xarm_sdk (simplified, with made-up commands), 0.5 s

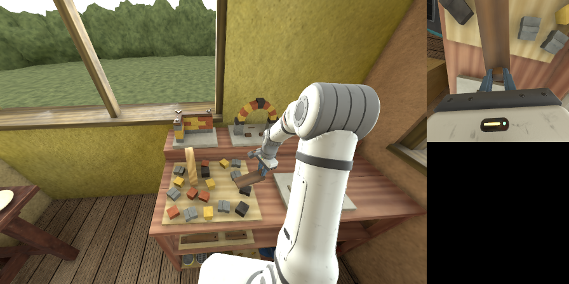R 538 -19 144, 1 0 -100, 88 47 1, 22. Base. Head 8 39. Camera 8 161 753, 77 10 -63, 13 -99 0
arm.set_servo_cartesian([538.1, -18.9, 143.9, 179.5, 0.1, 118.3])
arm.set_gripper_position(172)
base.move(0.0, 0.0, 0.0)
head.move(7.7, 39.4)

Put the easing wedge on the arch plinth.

arm.set_servo_cartesian([514.1, -103.2, 143.9, 179.6, 0.0, 89.3])
arm.set_gripper_position(0)
base.move(0.2, 0.0, 0.0)
